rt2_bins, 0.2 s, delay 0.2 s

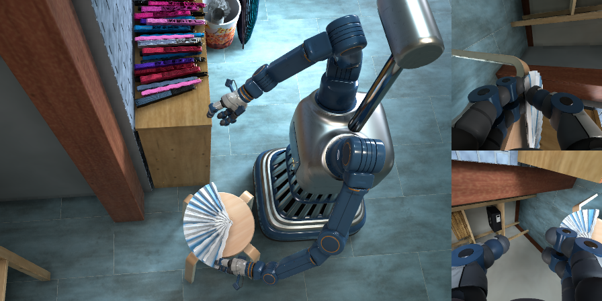R 484 -34 922, 73 26 -64, -64 -9 -76, 42, tips 0 -33 116, 15 32 117, -15 31 117. L 494 392 441, 89 -30 -34, 32 -10 94, 0, tips 0 11 114, 15 -11 116, -15 -10 116. Camera 578 726 2392, -7 -39 -92, -100 8 4

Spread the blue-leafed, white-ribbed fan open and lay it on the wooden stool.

0 128 128 128 128 128 128 162 128 128 128 128 128 128 128 128 128 128 128 127 128 128 128 255 128 131 131 128 125 130 128 125 130
